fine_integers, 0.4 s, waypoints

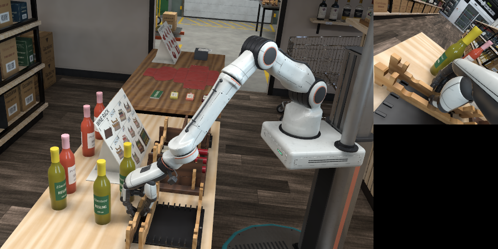R 745 229 46, 3 -1 -100, 95 -30 3, 11, tips 22 51 176, 33 84 178, 9 83 178, -14 57 94, -30 55 84. Base. Camera 849 1362 897, -20 -89 -41, -98 19 6
74524,22928,4597,25183,18449,260,1146,2178,5058,17607,3330,8369,17792,914,8300,17776,-1386,5706,9361,-2991,5550,8442,0,0,0

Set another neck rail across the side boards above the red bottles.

74498,22916,4581,25189,18437,262,1369,2106,4688,17723,3338,7611,17838,877,8579,17805,-1397,5699,9462,-2938,5533,8487,12,-8,0
